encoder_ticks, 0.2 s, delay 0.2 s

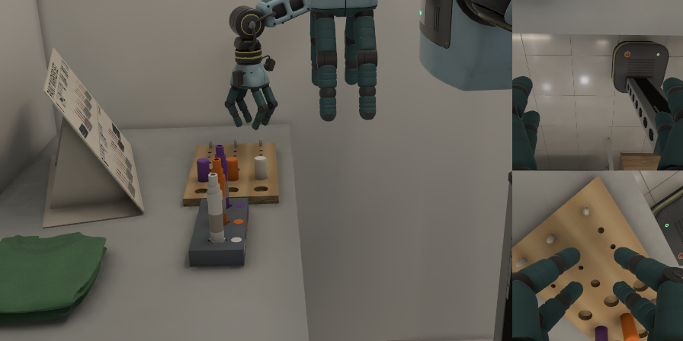R joints 46 80 -66 97 -99 72 52, 413 -443 98, -1 1 -100, -82 57 1, 29, tips 19 -23 131, 19 22 131, -19 23 131, -19 -23 131. L joints 114 97 -83 132 -70 115 -51, 292 360 377, 0 0 -100, 0 -100 0, 112, tips 19 66 131, 19 -66 131, -19 -66 131, -19 66 131. Torso joints 791. Base. Camera 362 1048 560, 3 -93 -37, -100 -2 -4
2574,2961,1298,3154,920,2868,2638,29,19,-23,131,19,22,131,-19,23,131,-19,-23,131,3349,3151,1109,3549,1254,3357,1471,112,19,66,131,19,-66,131,-19,-66,131,-19,66,131,791,0,0,2048

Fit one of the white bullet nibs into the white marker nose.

2536,2951,1279,3075,924,2801,2545,29,19,-23,131,19,22,131,-19,23,131,-19,-22,131,3349,3151,1109,3549,1254,3357,1471,112,19,66,131,19,-66,131,-19,-66,131,-19,66,131,791,0,0,2048
